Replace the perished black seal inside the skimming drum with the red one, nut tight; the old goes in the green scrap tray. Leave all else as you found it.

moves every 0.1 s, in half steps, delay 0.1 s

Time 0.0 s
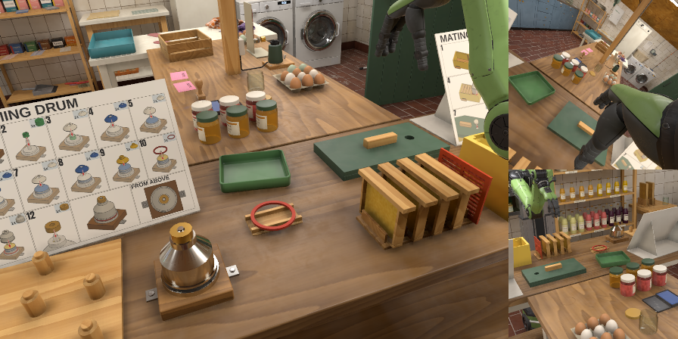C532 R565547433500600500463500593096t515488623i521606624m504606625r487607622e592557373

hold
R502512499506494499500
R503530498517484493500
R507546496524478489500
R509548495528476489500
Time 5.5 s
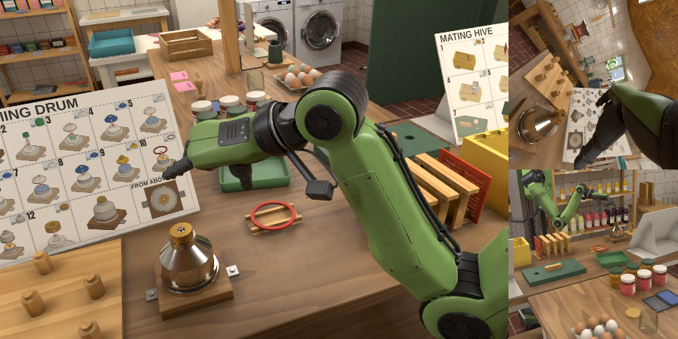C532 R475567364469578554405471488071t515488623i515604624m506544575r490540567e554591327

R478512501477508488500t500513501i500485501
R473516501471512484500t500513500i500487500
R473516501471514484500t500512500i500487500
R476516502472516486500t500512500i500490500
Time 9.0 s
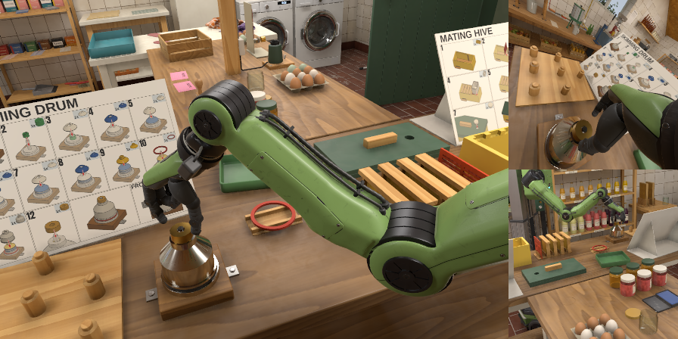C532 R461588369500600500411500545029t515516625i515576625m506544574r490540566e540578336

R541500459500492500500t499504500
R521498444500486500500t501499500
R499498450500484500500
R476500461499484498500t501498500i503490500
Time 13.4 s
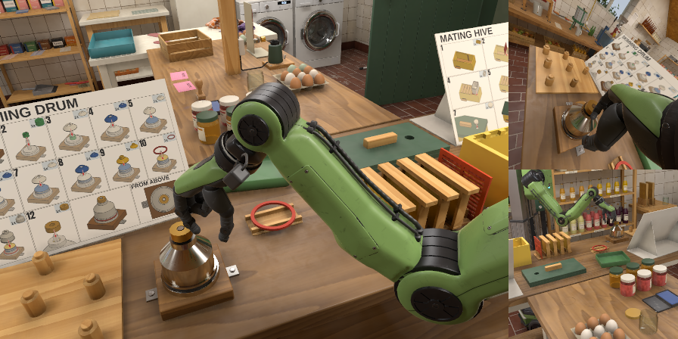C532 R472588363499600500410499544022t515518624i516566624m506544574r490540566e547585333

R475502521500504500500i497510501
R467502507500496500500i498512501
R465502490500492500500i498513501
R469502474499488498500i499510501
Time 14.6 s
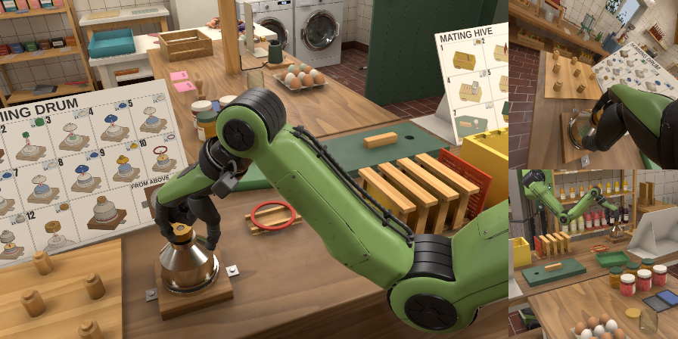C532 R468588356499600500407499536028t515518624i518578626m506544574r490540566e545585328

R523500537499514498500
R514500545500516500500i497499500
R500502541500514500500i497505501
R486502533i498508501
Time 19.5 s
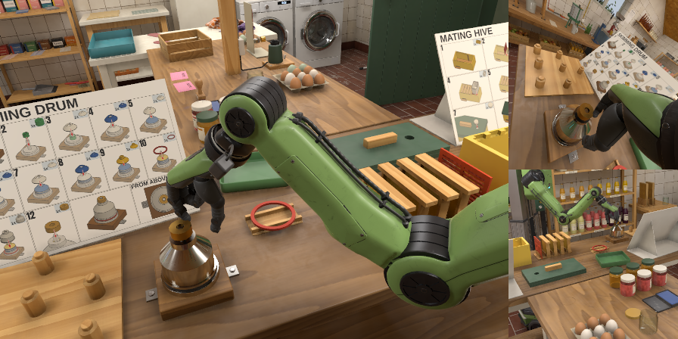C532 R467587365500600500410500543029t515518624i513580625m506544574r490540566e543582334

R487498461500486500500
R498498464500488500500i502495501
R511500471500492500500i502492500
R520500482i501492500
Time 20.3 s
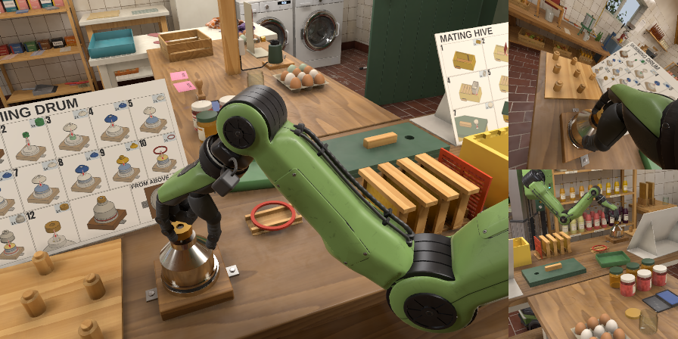C532 R469587356499600500407499536028t515518624i518577626m506544574r490540566e545585329

R517500543500516500500i497496499
R506502543500514500500i497504500
R492502534500510500500i497508501
R480500525i498509501
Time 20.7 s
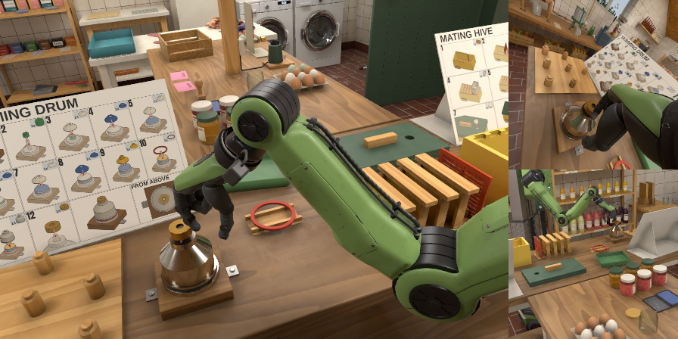C532 R472587363500600500410500544022t515518624i515567624m506544574r490540566e546584334

R470500512500500500500i498510501
R467500498500494500500i499508501
R470500480500490500500i500505501
R481500474500490500500
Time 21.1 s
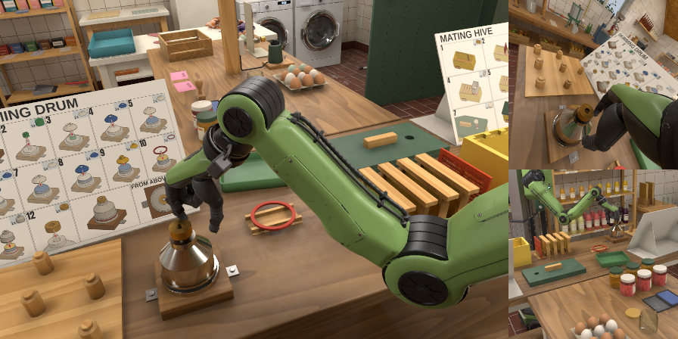C532 R466587364500600500409500542030t515518624i513582625m506544574r490540566e543582334

R492500482500494500500i502497500
Ri502494500
R504502500i502491500
Ri502490500
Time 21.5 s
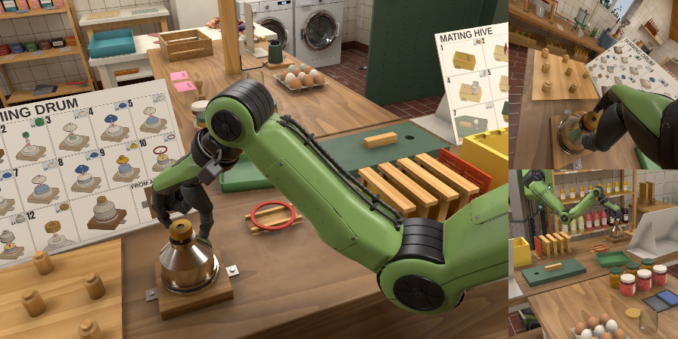C532 R464587362500600500408500540031t515518624i514584626m506544574r490540566e542581332

R503500498i501489499
Ri501487499
Ri501486499
Ri501485499
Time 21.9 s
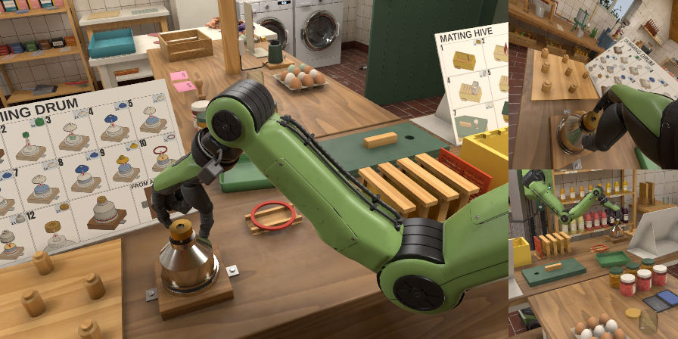C532 R464587362500600500408500540030t515518624i515583626m506544574r490540566e542581332

R503500489500496500500i501484499
R501502477500492500500i502483498
R508502470499492498500i502482498
R518500471499492498500
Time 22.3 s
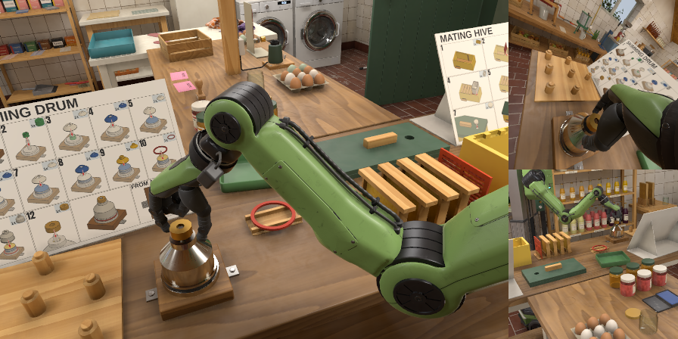C532 R464587359499600500407500536028t515518624i516577626m506544574r490540566e542582330

R527500483i500485498
R529500498500502500500i499494499
R526500509500506500500i499506501
R520500516500510500500i499511502
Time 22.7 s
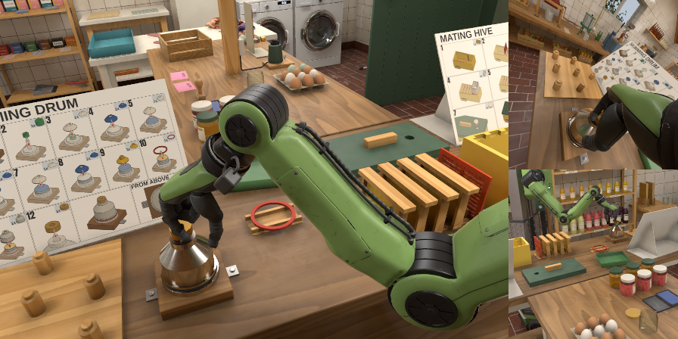C532 R470587358500600500407500537022t515518624i516566624m506544574r490540566e544585329

R518500524500512500500i499511501
R511500533500514500500i498512501
R501502538499512498500i498513501
R487504535499510498500i498514501
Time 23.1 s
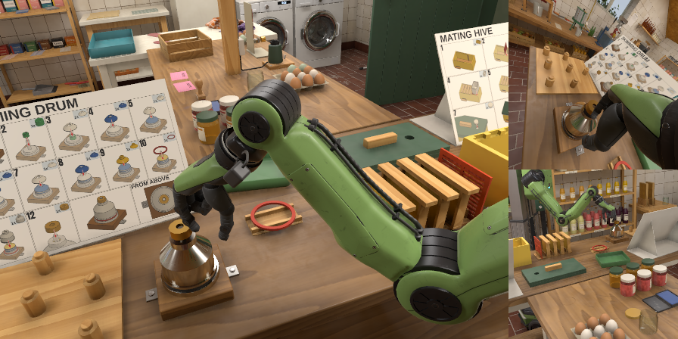C532 R472586364500600500410500544025t515518624i515572625m506544574r490540566e546585333

R476504523500504500500i499514501
R466502505500498500500i500509500
R467498491500492500500
R475498480500490500500i501500500
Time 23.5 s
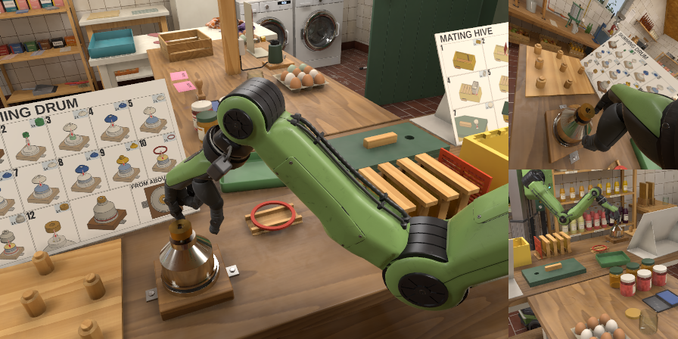C532 R467587365500600500410500543031t515518624i514584625m506544574r490540566e543582334

R478498485501492502500i501497500
R472498500i501494500
R474498508500498500500i500493500
Ri500495500
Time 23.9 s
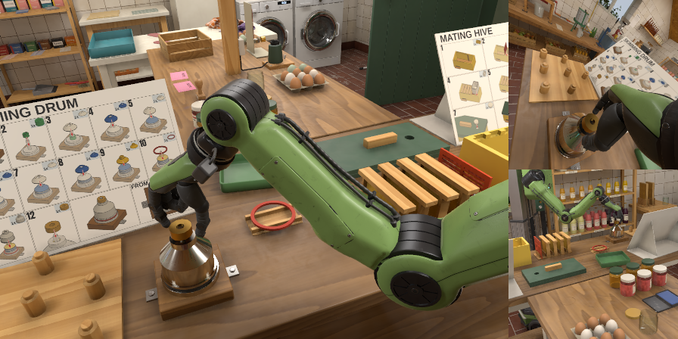C532 R462587364500600500408500540029t515518624i515579625m506544574r490540566e540579333

hold
Ri500498500
Rt500499500i500499500
Rt500504500i500495500
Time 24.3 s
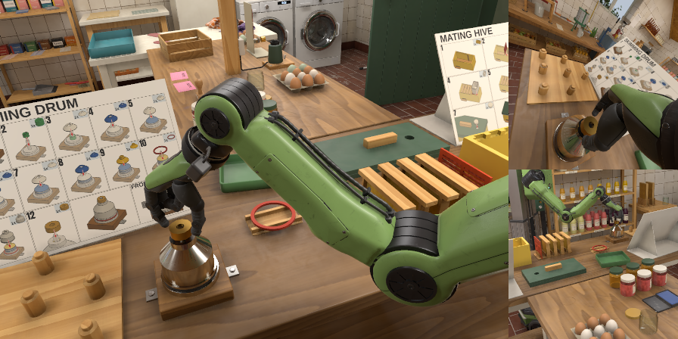C532 R461587364500600500408500540027t515518624i515576625m506544574r490540566e540579333

hold
Ri500495500
Rt500503500i500495500
Rt500503500i500495500
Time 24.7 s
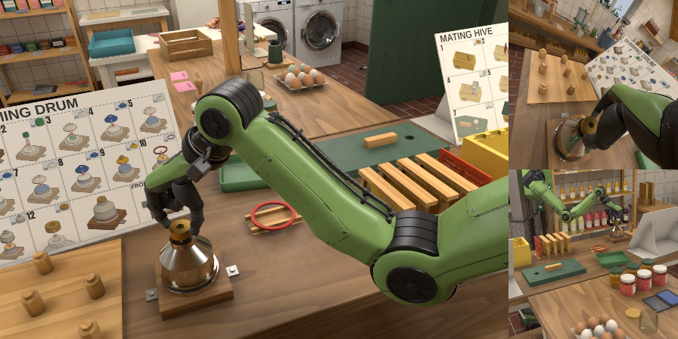C532 R461587364500600500408500540020t515522624i515571625m506544574r490540566e540579333

Ri500498500
Rt500501500i500497499
Rt500507499i501492498m500500498r500500498
Rt501512498i502487497m500500497r500500497
Rt501513497i502486497m500500497r500500497
Rt501514497i501486497m500500497r500500497
Rm500500497r500500497
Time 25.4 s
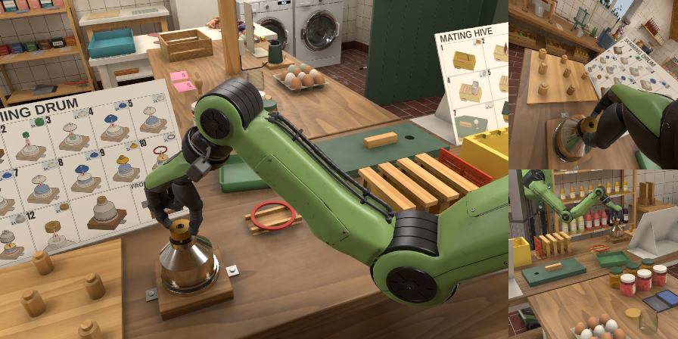C532 R461587364500600500408500540018t515524624i516569625m506544571r490540563e540579333

Rm500500497r500500497
Rm500500497r500500497
hold
R500498500m500500497r500501498
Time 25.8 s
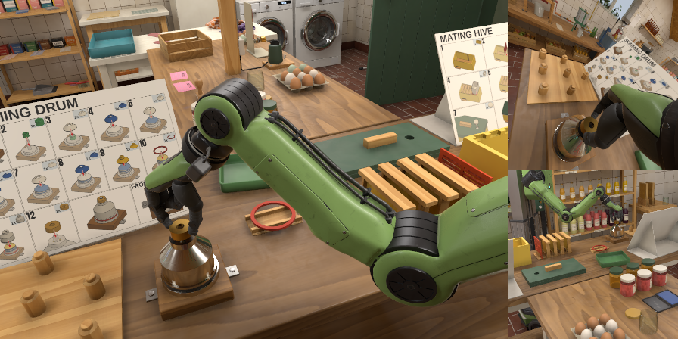C532 R461587364500600500408500540018t515524624i515569625m506544567r490540559e540579333

R500494500
R500482500m500500497r500501498
R502462503500502500500
R508460526500510500500
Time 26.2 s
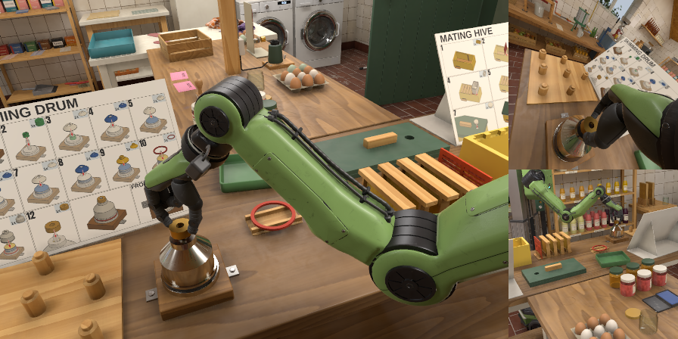C532 R461585364500600500408500540018t515524624i515568625m506544564r490542557e538578334

R519472558500522500500m500501499r500502499
R529492587500532500500
R533500603501536502500
R532520601500534500500
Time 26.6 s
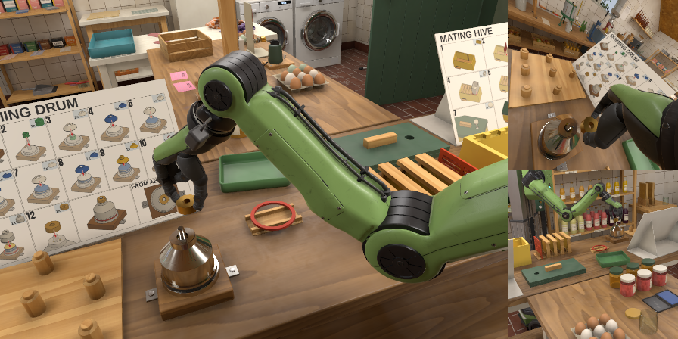C532 R465580377500600500416500555018t515524624i515568625m506545562r490543555e541575344

R530544591500530500500
R524574567500522500500
R515594542500512500500
R508600518
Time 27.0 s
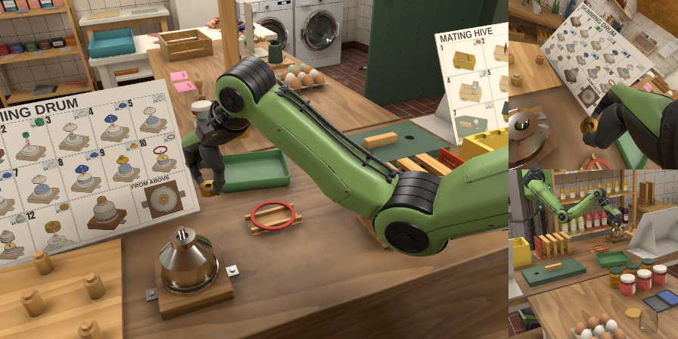C532 R470591393500600499428500570018t515524624i515568625m506545562r490544555e548577350

R503594505
R502582499501498502500
R502568499503496501500
R502552499
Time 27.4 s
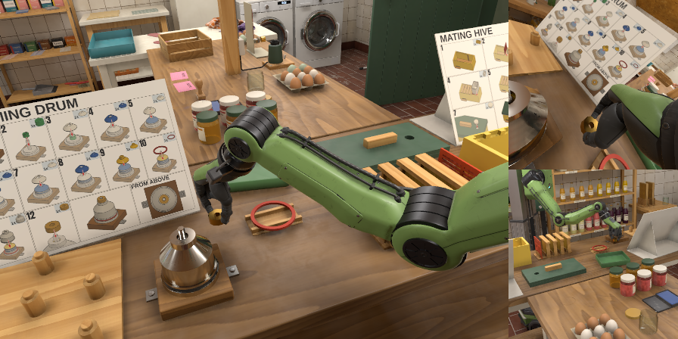C532 R471611394500600500428500569018t515524624i515568625m506545562r490544555e553582347

R500534500
R500520500500500500500
hold
hold
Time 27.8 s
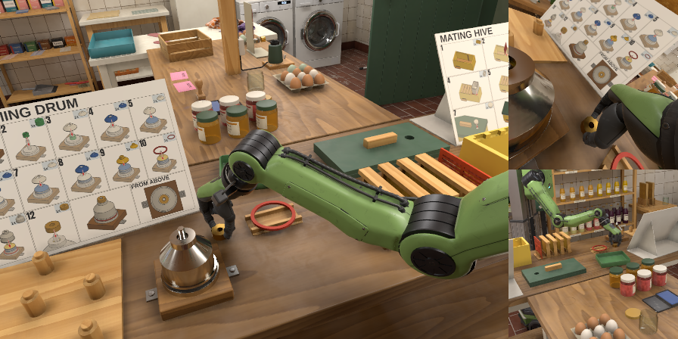C532 R471616395500600500427500569018t515524624i515568625m506545562r490544555e554583346

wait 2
R499500498
hold
R499498498
Rt500513497
hold
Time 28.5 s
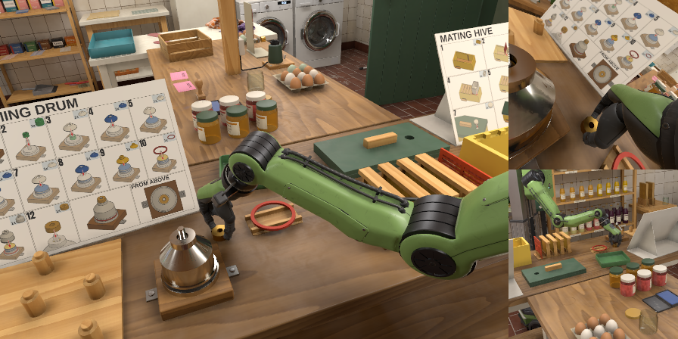C532 R471616394500600500427500569018t515523624i515568625m506545562r490544555e553583346

hold
Rt500510498i502490498
R500500500t500503500i500497500
Rt500499500i500501500
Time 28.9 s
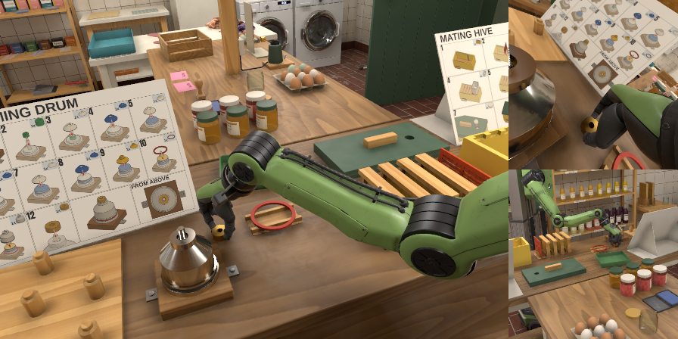C532 R471616394500600500427500569019t515523624i515569626m506545562r490544555e553583346

Rt500498500i500502500
Rt500497500i500503500
Rt500496500i500505500m500500501
Rt500492500i500509500m500499505r500498505
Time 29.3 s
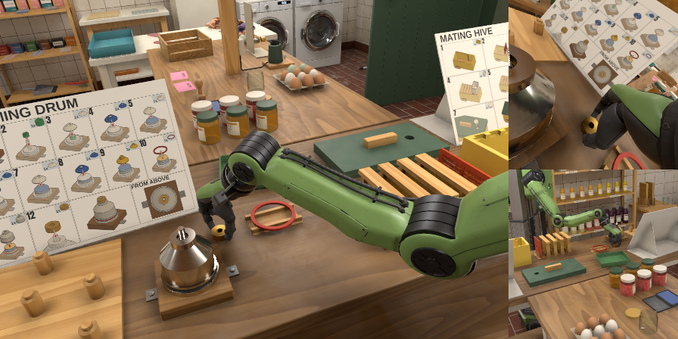C532 R471616394500600500427500569026t515519624i515574626m506545563r490543556e553583346

Rt500494500m500498507r500499505
Rm500498507r500499505
Rm500500506r500499505
Rm500501504r500499505
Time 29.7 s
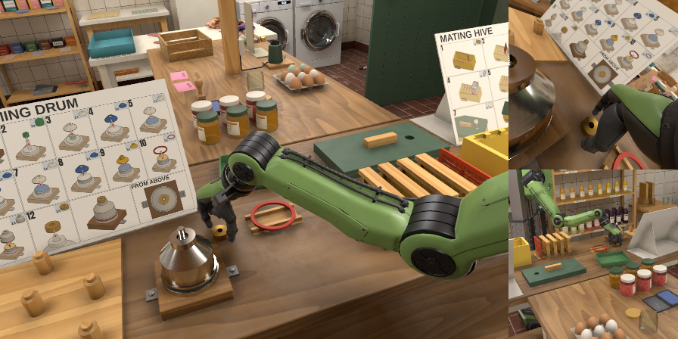C532 R471616394500600500427500569033t515514624i515580626m506543571r490541562e553583346

Rm500501503r500499504
hold
hold
R499472498
R499442498500502500500
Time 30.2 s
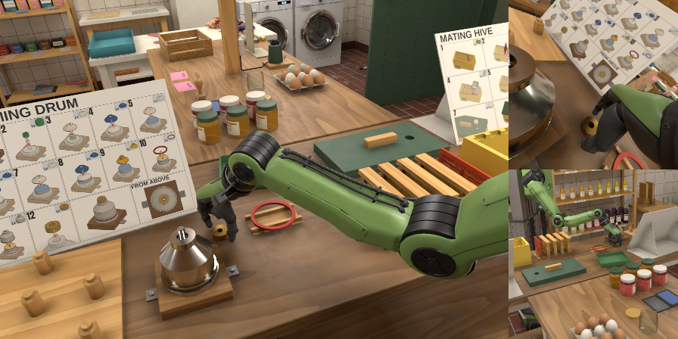C532 R471616394500600500427500569033t515514624i515580626m506544574r490540566e553583347

R500412500
R501402497500502500500
R496392489500500500500
R490396474500494500500
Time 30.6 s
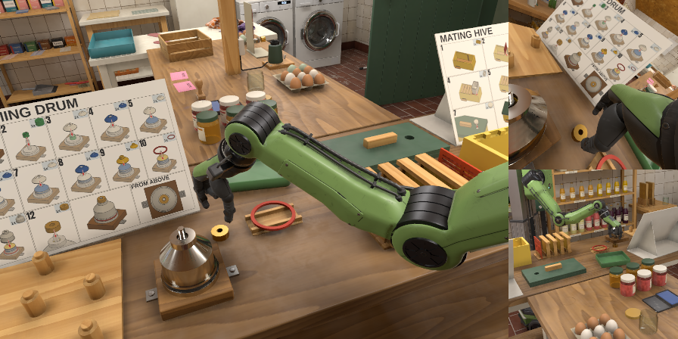C532 R471595394499600500428499570033t515514624i515580626m506544574r490540566e549579349

R482414448500484500500
R477436426499476498500
R472462410499470498500
R470480409500468500500
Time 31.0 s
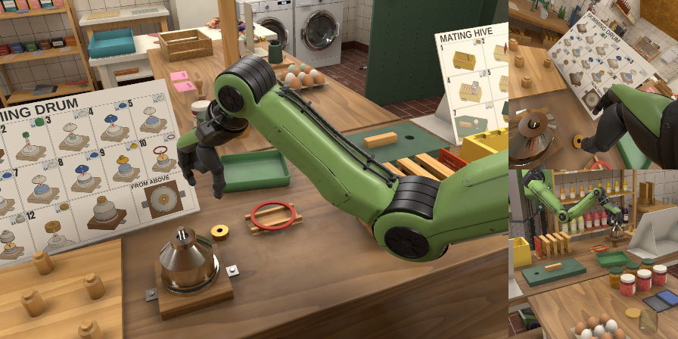C532 R467582383500600500420500560033t515514624i515580626m506544574r490540566e542575344

R473494419500470500500
R478496432500476500500
R483498445500482500500
R486498459500486500500
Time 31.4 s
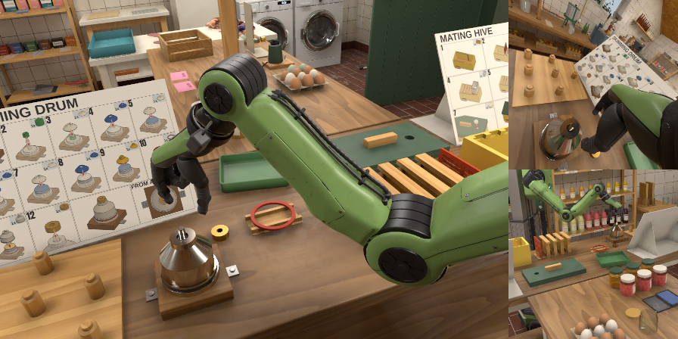C532 R462580367499600500410499544033t515513624i515580626m506544574r490540566e538576336

R492500477499492498500
hold
hold
R499500498
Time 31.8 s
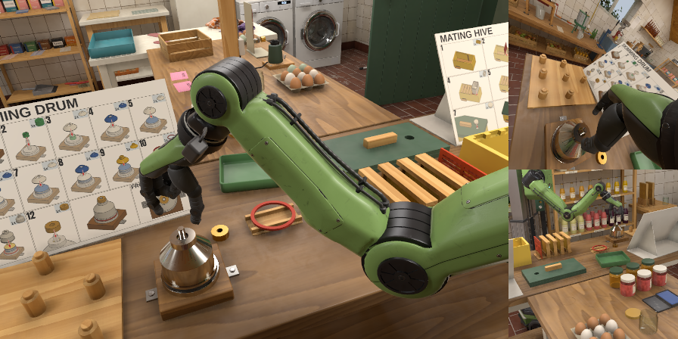C532 R461580363500600500408500539033t515513624i515580626m506544574r490540566e537576334

hold
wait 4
Rt500499500i500502500m500500501
Rt500494501i501508501m499501512r500499505
Rt500485501i504517501m498509532r499500525
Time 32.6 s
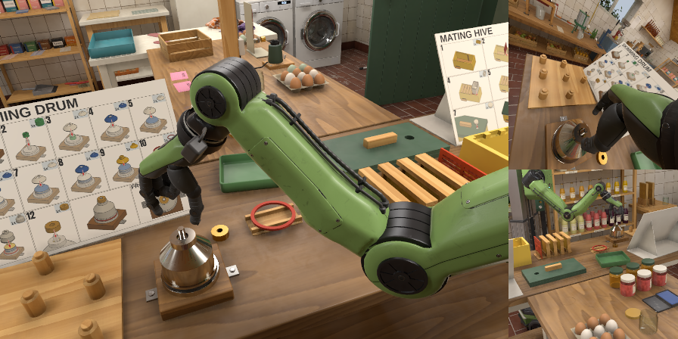C532 R461580363500600500408500539035t515513624i515582626m506544575r490540566e537576334

Rt500479499i505520499m498538546r497527550
Rt501482497i505515497m498559535r497555548
Rm500550515r498562525
Rt500495499r500533505
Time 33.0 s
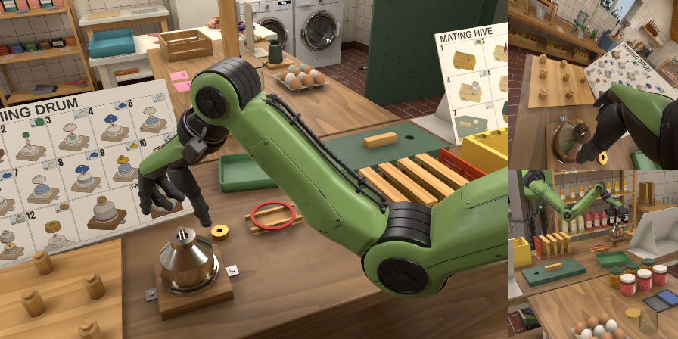C532 R461580363500600500408500539091t515491624i520603625m503591626r487579623e537576334

Rm500508499r501516498
Rr500507498
Rm500501500
hold
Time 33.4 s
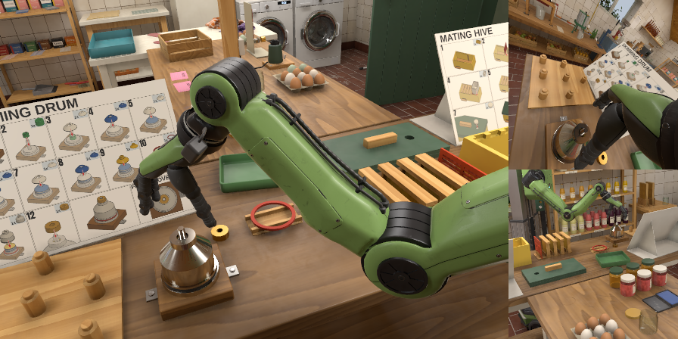C532 R461580363500600500408500539096t515488623i521602625m504606625r487606621e537576334

R499506498t500506501i500496500m500494500r500494500
R502526499t500512501i500490500m500488500r500487500
R502546499t500514501m500488500r500487500
R501552502t500513500i500494498m500488500r500488500
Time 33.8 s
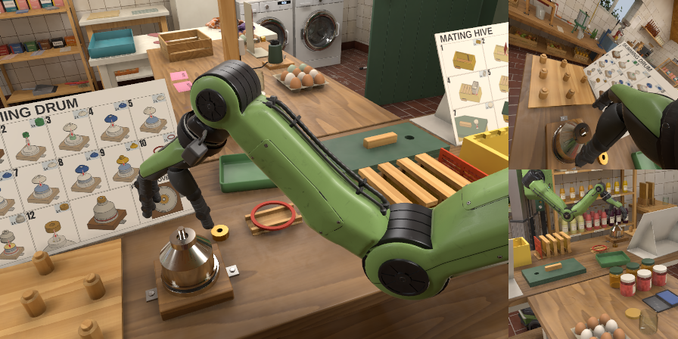C532 R461583363500600500408500539083t515497624i521593627m504597625r487596621e539578333

R500544500501500502500t500513500i500492499m500488500r500487500
R500534500t500506500i500489500m500488500r500494500
R502522499t500505500i500495500m500495500r500495500
R500512500t500501500m500501500r500497500
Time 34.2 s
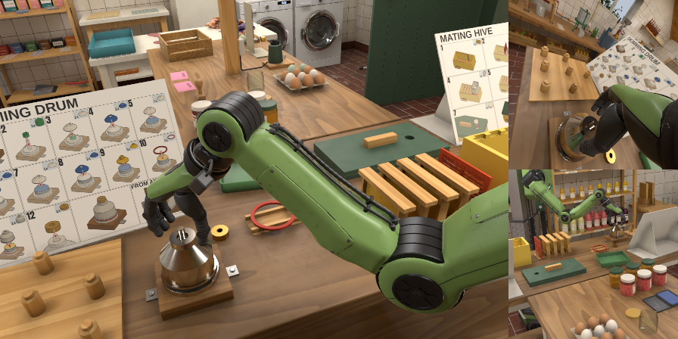C532 R461592363499600500408499539058t515510624i521583625m504582625r487584621e542582332

R500504500t500506500i500498500m500499500
Rt500502500
Rt500504500i500497500
Rt500504500i500496500m500496500r500495500
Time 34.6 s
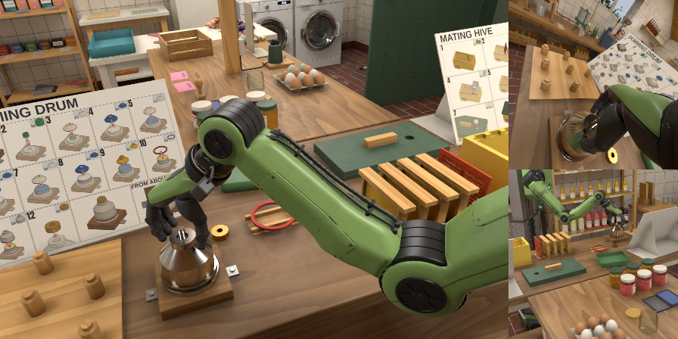C532 R461593363500600500408500539051t515515624i521580625m504581625r487581621e542582332

Rt500504500i500495500m500495500
Rt500504500i500495500m500495500r500495500
Rt500504500i500495500m500495500r500495500
Rt500504500i500495500m500495500r500495500
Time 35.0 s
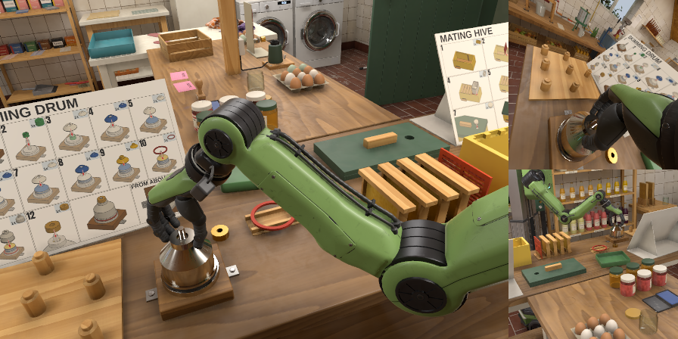C532 R461593363499600500408499539041t515519624i521574625m504575625r487575621e542582332

Rt500504500i500495500m500495500r500495500
Rt500501500i500499500m500499500r500495500
Rt501514497i500492498m500496498
Rt502528492i500485496m500493497
